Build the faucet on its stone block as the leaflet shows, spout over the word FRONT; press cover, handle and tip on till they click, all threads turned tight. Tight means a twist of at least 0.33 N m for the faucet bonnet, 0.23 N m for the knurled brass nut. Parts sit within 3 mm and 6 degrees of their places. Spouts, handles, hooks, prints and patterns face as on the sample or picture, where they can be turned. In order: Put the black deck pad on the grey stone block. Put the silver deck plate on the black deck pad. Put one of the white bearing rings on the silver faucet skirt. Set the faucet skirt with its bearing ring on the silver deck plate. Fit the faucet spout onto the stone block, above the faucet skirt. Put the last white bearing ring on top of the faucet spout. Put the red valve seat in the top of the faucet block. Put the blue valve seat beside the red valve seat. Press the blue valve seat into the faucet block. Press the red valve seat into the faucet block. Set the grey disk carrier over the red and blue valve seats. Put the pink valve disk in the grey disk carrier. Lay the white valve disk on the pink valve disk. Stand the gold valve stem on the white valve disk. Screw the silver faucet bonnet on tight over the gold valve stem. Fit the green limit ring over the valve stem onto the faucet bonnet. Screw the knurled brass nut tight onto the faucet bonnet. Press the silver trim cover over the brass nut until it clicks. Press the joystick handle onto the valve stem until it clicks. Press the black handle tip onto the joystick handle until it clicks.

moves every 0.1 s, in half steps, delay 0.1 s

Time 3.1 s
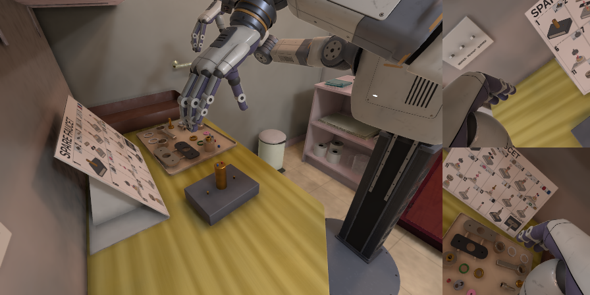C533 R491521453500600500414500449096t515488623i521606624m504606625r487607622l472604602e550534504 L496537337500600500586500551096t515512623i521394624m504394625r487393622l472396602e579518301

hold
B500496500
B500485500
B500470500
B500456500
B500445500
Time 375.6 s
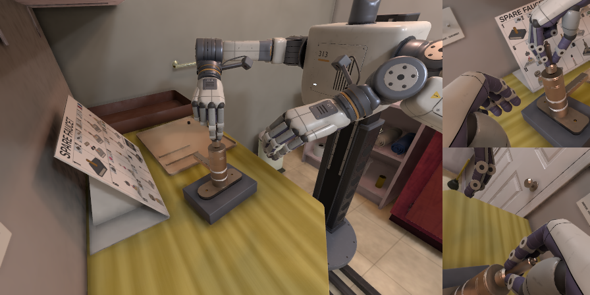C533 R493562364495598480505481402002t514539623i522556626m506556625r490542556l478541551e487528478 L530563348465589529592527530060t515491624i521416626m504416626r488415621l472413609e635558299

R500498502t504527487i498484493m500485492l500501500
Rt503526488i497486493
Rt503530485i495485493m497483491
Rt500516494i497491497m497490496
R502500502t500501500i501499500m501500500l500499500
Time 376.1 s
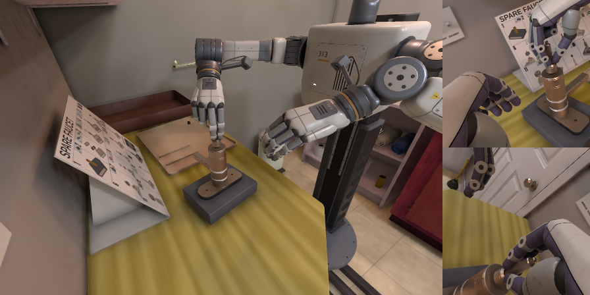C533 R493562364495598480505481402001t515540623i524555625m505556625r490543555l478542551e487528478 L530563348465589529592527530060t515491624i521416626m504416626r488415621l472413609e635558299

R500502500t501497500i501502500m503503500
R502502500t500496500i500503500m501504500
Rt500490500i500510500m501510500r500499502l501500501
Rt500485500i499516499m500515499r500499504l501498505
R502486500t500489501i498513499m499513499r500497505l501499504
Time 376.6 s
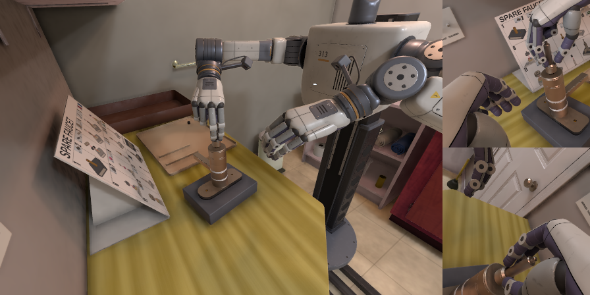C533 R493562364495598480505480402017t516531624i525563626m508564626r490542557l478541551e487528478 L530563348465589529592527530060t515491624i521416626m504416626r488415621l472413609e635558299

R500460500i499505500m498505500r500499506l501498504
R496432506m499499500l501499504e502466504
R495414516500502500500r500500504l500499504e504456510
R493424520500504500500m500498500l500500502e505462514
R497456514i499499500r500500502l500500501e504476506
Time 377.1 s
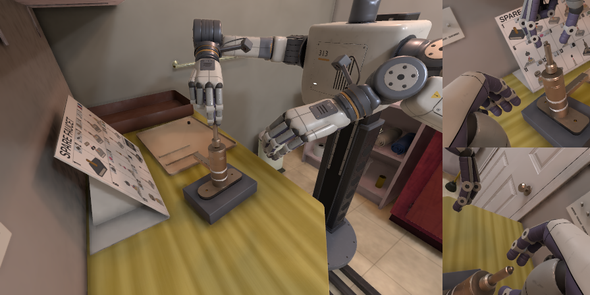C533 R492550366494598480504480402033t515523625i524571625m507571625r490540564l479539558e488523479 L530563348465589529592527530060t515491624i521416626m504416626r488415621l472413609e635558299

Re502490500
Rl500500501
hold
Ri500501500
Rt500497500i500506501m499496498
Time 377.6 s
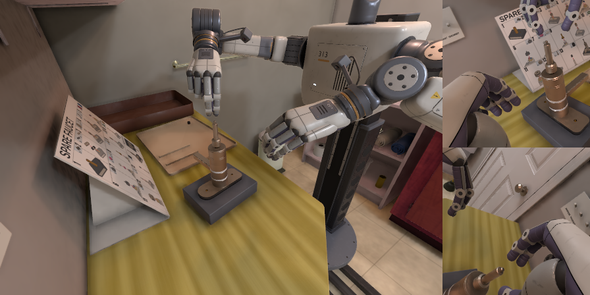C533 R492546367494598480503481402033t515523625i523570625m507571625r490541566l478539560e488520480 L530563348465589529591527530060t515491624i521416626m504416626r488415621l472413609e635558299

Rt500486501i498517502m499483487
Rt500474501i496527501m499475469
Rt500470498i495527497m500479461
Rt500479497i494517496m501491470
R500500500m501499481
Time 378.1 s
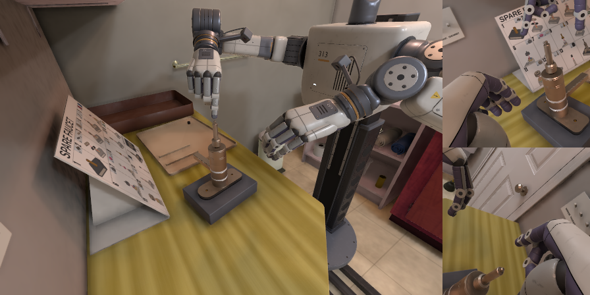C533 R492546367494598480503481402063t515494625i519600626m505543588r490541566l478539560e488520480 L530563348465589529592527530060t515491624i521416626m504416626r488415621l472413609e635558299

Rm500500491
hold
R498502504t500505501i499494501
R491512524502502500500t500511501i500489501
R484524551504506500500t500515501i500487501
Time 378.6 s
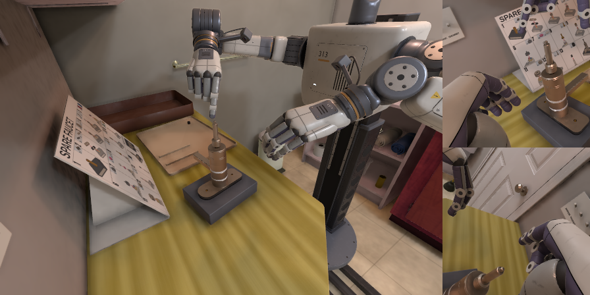C533 R492546367494598480503481402066t515491624i515601625m506543575r490541566l478539560e488520480 L530563348465589529592527530060t515491624i521416626m504416626r488415621l472413609e635558299

R473536579504510498500t500513500i500487500
R466544599504512498500t500512500i500487500
R463548610504514498500t500513500i500488500e520522605
R465548610506514498500t500513500i500488500
R465550610506514498500t500511500i500488500
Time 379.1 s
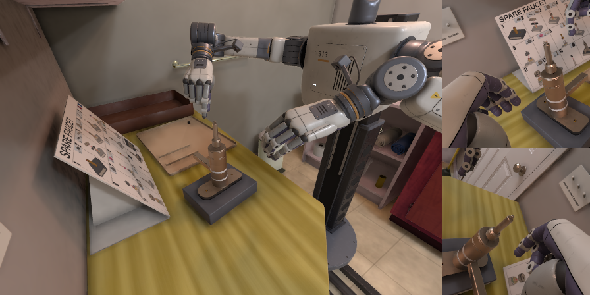C533 R485556388494599484494484402034t515513625i515580625m506543575r490541566l478539560e490525498 L530563348465589529592527530060t515491624i521416626m504416626r488415621l472413609e635558299

R465550610506514498500t500509500i500488500
R463550610506514498500t500508500i500495500
R464548608506512498500t500502500i500495500
R464548608504512498500t500504500e551514582
R464548608504514498500t500503499i500496499e555508578
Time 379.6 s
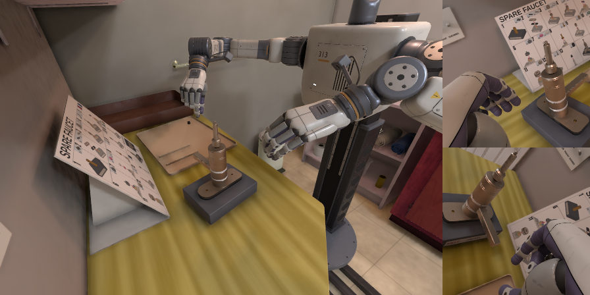C533 R476567414494599489483488402016t515524625i516567626m506543575r490541566l478539560e499531520 L530563348465589529591527530060t515491624i521416626m504416626r488415621l472413609e635558299

R463550610506514498500t501513497i501488497m500500498r500500498l501501498
R463550610506514496500t500503499i500496499m500501499r500499500l501500500
R463550610506514496500t501508498i501492498m500501498r500500499l500500498
R463548610504514496500t499495502i499507502m500500501r500500501l500500501
R463548610504514498500
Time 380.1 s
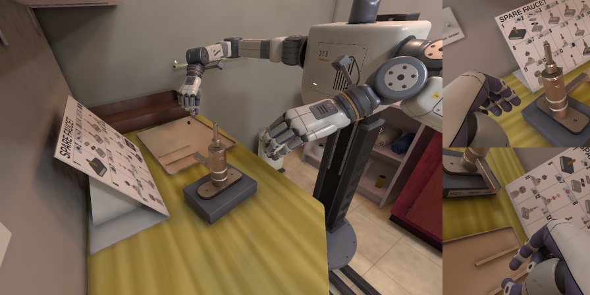C533 R468579440496600493472492404002t516534623i516558623m506544573r490540565l479539558e513533537 L530563348465589529592527530060t515491624i521416626m504416626r488415621l472413609e635558299

R463550612504514498500
R463550610506514498500
R463550610506514496500
R462548608504514496500
R463550610504514498500
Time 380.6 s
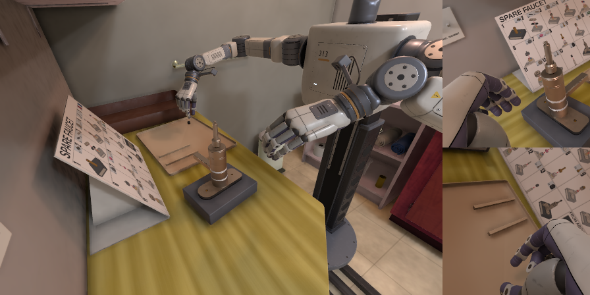C533 R459591466498600497461496408012t515528625i515566626m506543574r490540566l479539560e524533547 L530563348465589529591527530060t515491624i521416626m504416626r488415621l472413609e635558299

R465550610504512498500
R466550603504512498500
R471548583504510498500
R480544553502508498500
R491530526502504498500
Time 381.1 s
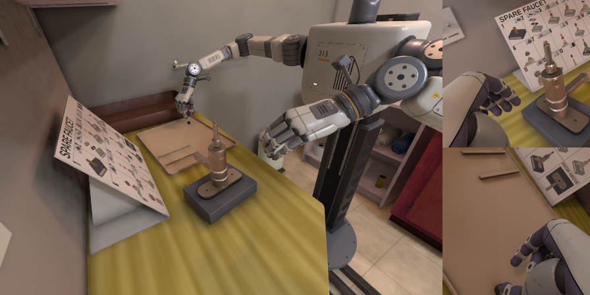C533 R451603490500600499452499412012t515528625i515566626m506543574r490540566l479539560e529532550 L530563348465589529591527530060t515491624i521416626m504416626r488415621l472413609e635558299

hold
hold
hold
hold
hold
R498516498
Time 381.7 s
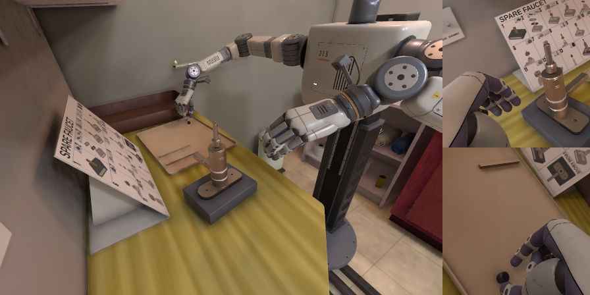C533 R451605492500600500451500413012t515528625i515566626m506543574r490540566l479539560e529533550 L530563348465589529591527530060t515491624i521416626m504416626r488415621l472413609e635558299

R496530498
R498534498
R498526500
R500514500500500502500
hold
